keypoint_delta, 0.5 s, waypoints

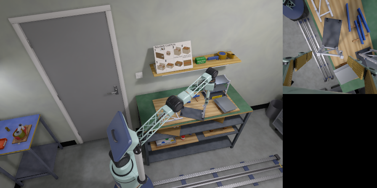R 595 1378 1357, 4 100 1, 33 -2 95, 150. Base. Camera 1678, -5 68 73, 100 8 0

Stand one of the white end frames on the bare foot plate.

R506542503495497498495502498 B499500500
